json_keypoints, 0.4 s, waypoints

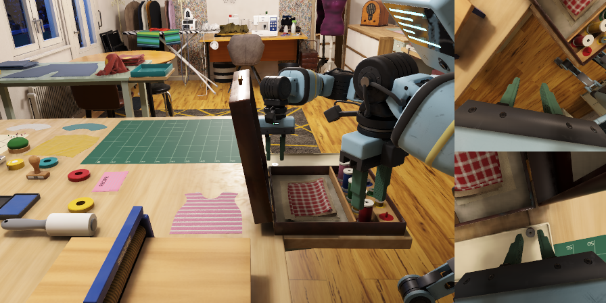R 589 -186 42, 0 16 -99, 100 1 0, 30. L 455 300 182, 0 -1 -100, -84 -54 0, 42. Base. Camera 652 885 523, 7 -91 -40, -100 -6 -3
{"right": {"points": [589.6, -205.1, 160.2, 564.6, -185.9, 41.8, 614.2, -185.5, 41.7]}, "left": {"points": [455.1, 301.1, 302.4, 428.9, 283.5, 182.5, 481.5, 316.9, 182.3]}, "base": [0.0, 0.0, 0.000]}

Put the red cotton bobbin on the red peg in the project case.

{"right": {"points": [589.4, -207.0, 139.1, 564.4, -187.8, 20.7, 613.9, -187.4, 20.7]}, "left": {"points": [454.8, 300.9, 302.1, 428.6, 283.4, 182.2, 481.2, 316.8, 182.1]}, "base": [-0.1, -0.1, 0.000]}
